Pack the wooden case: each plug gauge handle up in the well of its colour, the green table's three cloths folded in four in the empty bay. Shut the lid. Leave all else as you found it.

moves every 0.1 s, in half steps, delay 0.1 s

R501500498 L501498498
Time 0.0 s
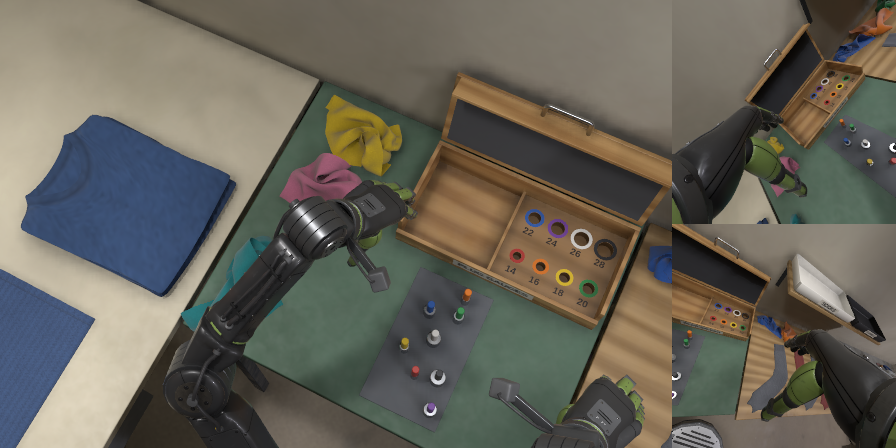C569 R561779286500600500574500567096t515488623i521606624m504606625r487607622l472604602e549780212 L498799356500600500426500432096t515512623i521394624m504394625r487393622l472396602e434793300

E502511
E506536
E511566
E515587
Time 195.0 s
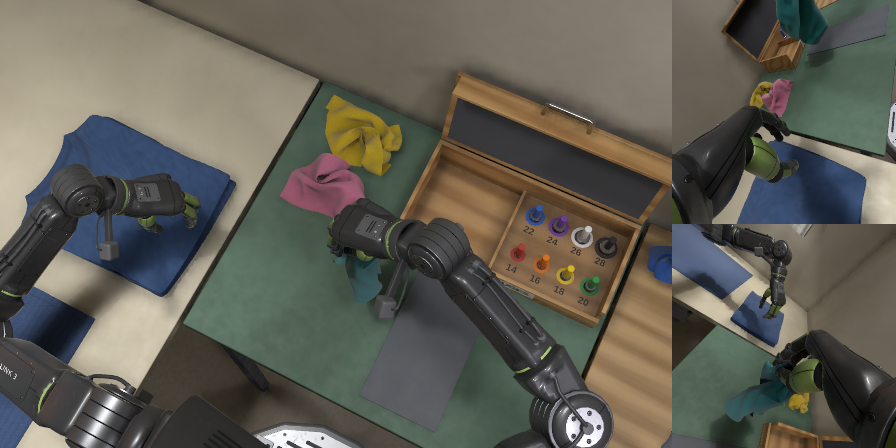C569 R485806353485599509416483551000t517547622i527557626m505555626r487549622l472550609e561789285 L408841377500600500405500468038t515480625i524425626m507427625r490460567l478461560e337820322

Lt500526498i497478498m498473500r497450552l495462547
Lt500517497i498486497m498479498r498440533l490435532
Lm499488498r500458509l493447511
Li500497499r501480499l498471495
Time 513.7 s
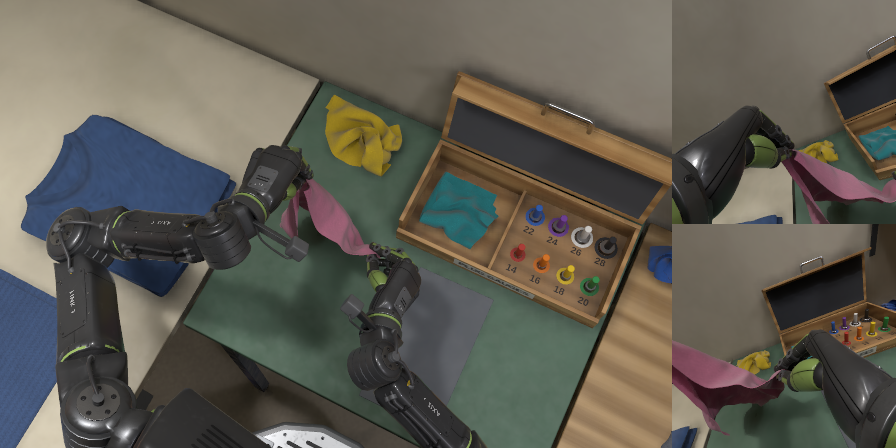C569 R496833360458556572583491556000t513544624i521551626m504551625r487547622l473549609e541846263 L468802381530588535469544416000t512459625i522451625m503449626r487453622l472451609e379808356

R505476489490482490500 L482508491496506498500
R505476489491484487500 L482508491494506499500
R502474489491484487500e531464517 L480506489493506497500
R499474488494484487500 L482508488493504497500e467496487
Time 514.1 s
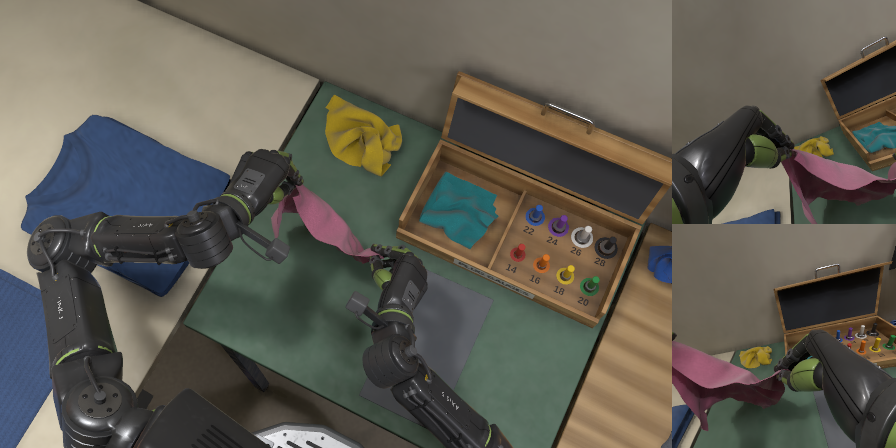C569 R496828357455564562574488567000t513544624i521551626m504551625r487547622l473549609e548839265 L464804379534589530466541416000t512458625i522451625m503449626r487453622l472451609e372808353

R499476488494484485500 L482508488493504497500e467492487
R500476490494484485500 L482508488493506497500
R498474489494484485500 L482508488493506497500
R498474489496486483500 L482508488494504499500
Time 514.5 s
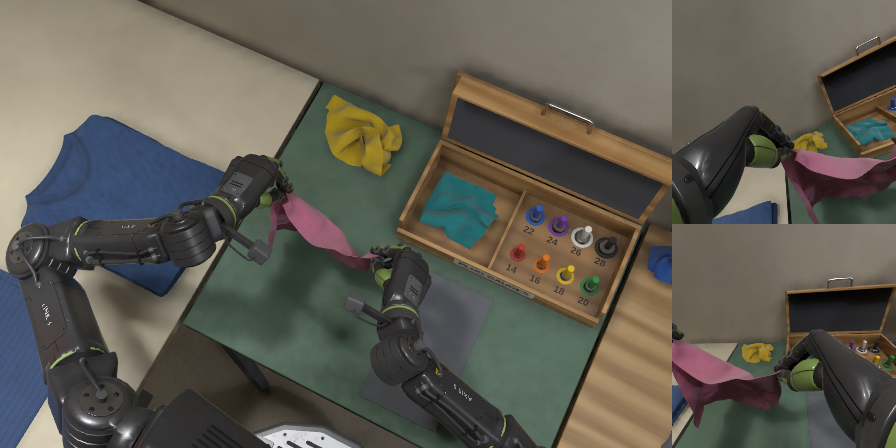C569 R496824355455572553564484576000t513544624i521551626m504551625r487547622l473549609e553832269 L460807377536590524463538415000t512458625i522451625m503449626r487453622l472451609e364807350

R499476488496486483500 L482508488494504499500
R499478488494484485500 L485508489493506497500
R499476488494484485500 L483508490493506497500
R499476488496486483500 L482508488494504499500
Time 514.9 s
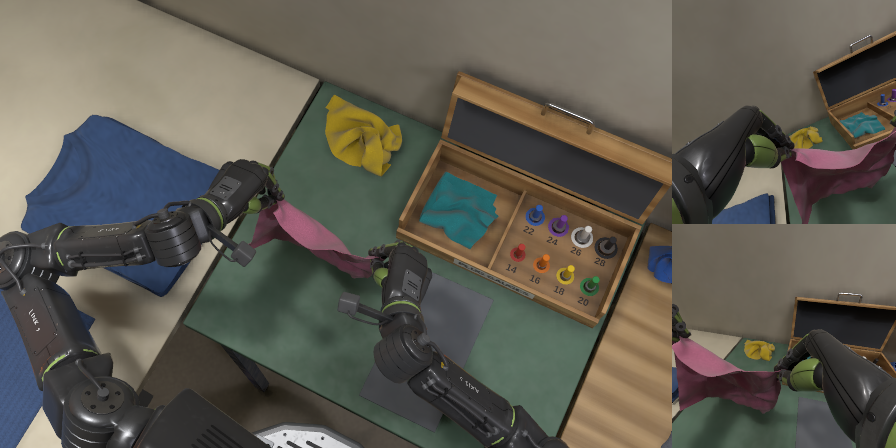C569 R496819353459579545552480583000t513545624i521551626m504551625r487547622l473549609e556826272 L456809375538591518461534415000t512458625i522451625m503449626r487453622l472451609e357806346

R498476489496486483500t507535481 L482508488494504499500
R499478491495486486500 L485504489495504496500
R499480491497488488500 L488504489496504498500
R502486492499492491500 L490504492497504499500
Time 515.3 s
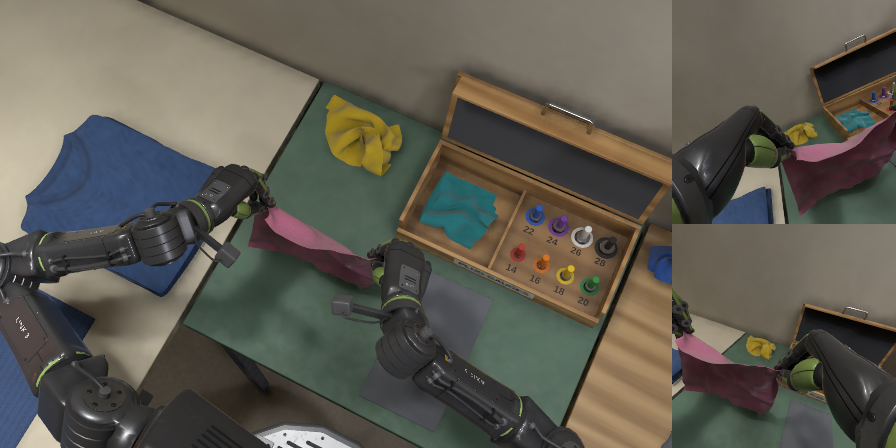C569 R496815351464585538540478589000t513545624i521551626m504552626r487547622l473549609e558819275 L453811373540591513458531414000t512458625i522451625m503449626r487453622l472451609e351804342

R500490493498494494500 L494502495497502499500
hold
R501496497
hold
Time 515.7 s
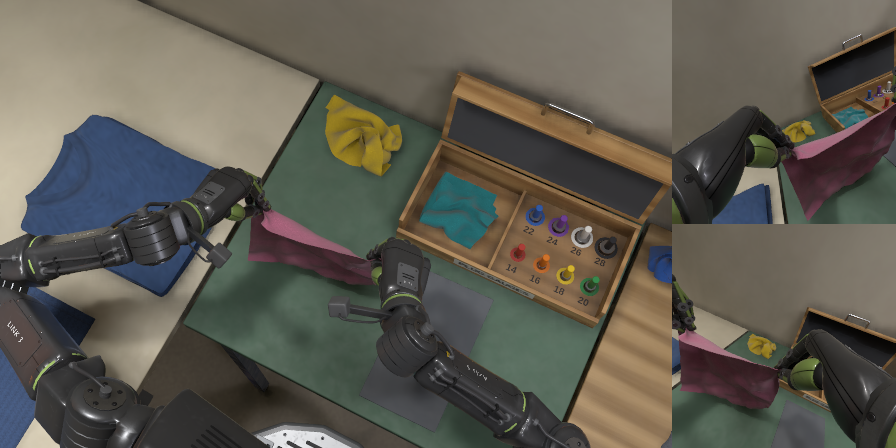C569 R495813350467588535535477591000t512547623i521550626m504552626r487547622l473549609e559817277 L451812372541591510457529415000t512458625i522451625m503449626r487453622l472451609e348802339

hold
hold
L499498496
hold
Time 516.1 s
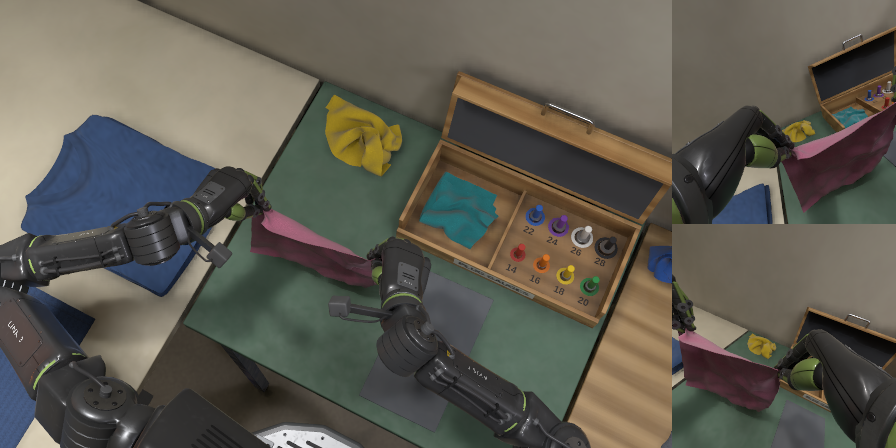C569 R495813350467588535535477591000t512547623i521550626m504552626r487547622l473549609e559817277 L451812372541591510457529415000t512458625i522451625m503449626r487453622l472451609e348802339

hold
hold
hold
hold
